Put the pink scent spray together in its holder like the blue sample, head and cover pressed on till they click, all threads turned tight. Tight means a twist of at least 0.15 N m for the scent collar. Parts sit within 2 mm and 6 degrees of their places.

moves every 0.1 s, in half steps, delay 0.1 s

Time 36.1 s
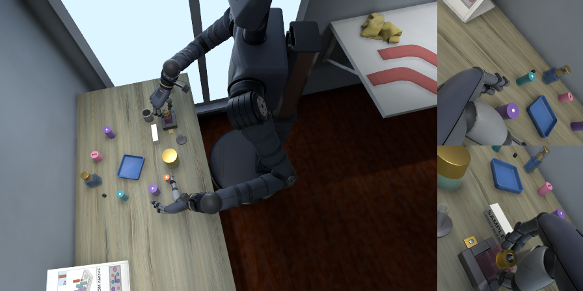C565 R429754413500600501437501423031t514523624i524569625m506569625r490542558l478541552e472736499 L438741315439532572561460569096t515512623i521394624m504394625r487393622l472396602e553740328

R500498500497396499500r500500504l501499503
R498496501497396499500i499500500r500500504e456460490
R498496501499396498500r500500502l500500502
R499498498499396498500r500500502
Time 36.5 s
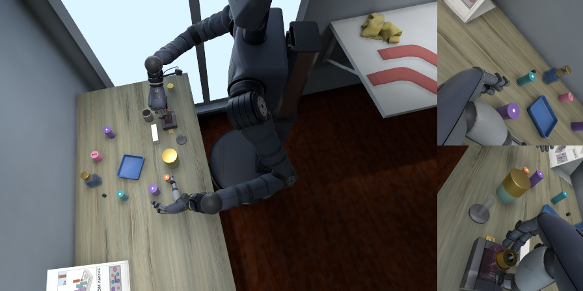C565 R429754413500600501510501400033t515522624i524571625m506571625r490541563l478540556e464726503 L438741314439532572561460569096t515512623i521394624m504394625r487393622l472396602e554740328

R501498497498396501500r500500502l500500502 L500500500
R502498499498396501500
R500498500500396500500r500499501l501500501e447444433
R500500500500398500500r500499501l501500501e438414438
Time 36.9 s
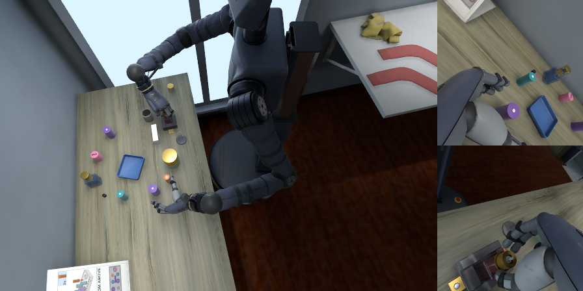C565 R429754413500600500578500437033t515522624i523571625m506571625r490541565l478540558e453718491 L438741315439532572561460569096t515512623i521394624m504394625r487393622l472396602e554740328

R498500501500398500500e445406437
R498500501500398500500e459414429
R500498500500398500500e468416426
R500498500500398500500t500504500i500496500m500497500e481430433
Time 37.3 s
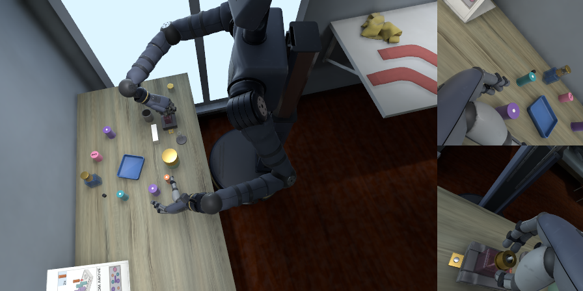C565 R429754413500600500600500510033t515522624i523571625m506571625r490540566l479540559e442700477 L438741314439532572561460569096t515512623i521394624m504394625r487393622l472396602e554740328

R499500503500398500500t500505500i500495500m500496500
R500500500500400500500i500495500m500496501e498476451
R500500500500414500500t500504500i500495500m500496500
R500500500500436500500t500504500i500495500m500495500e501498486
